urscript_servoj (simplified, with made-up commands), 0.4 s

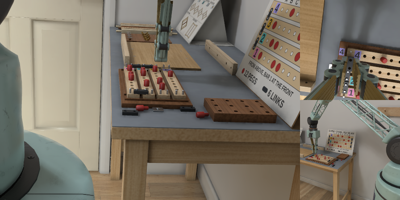R joints 20 53 78 0 50 69, 901 -315 72, -2 1 -100, -100 -2 2, 13. Torso joints 105. Camera -285 -147 327, 94 -12 -32, -10 -99 6
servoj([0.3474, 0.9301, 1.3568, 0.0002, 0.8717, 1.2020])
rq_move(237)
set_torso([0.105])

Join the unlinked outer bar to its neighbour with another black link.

servoj([0.3474, 0.9248, 1.3759, 0.0011, 0.8441, 1.2017])
rq_move(255)
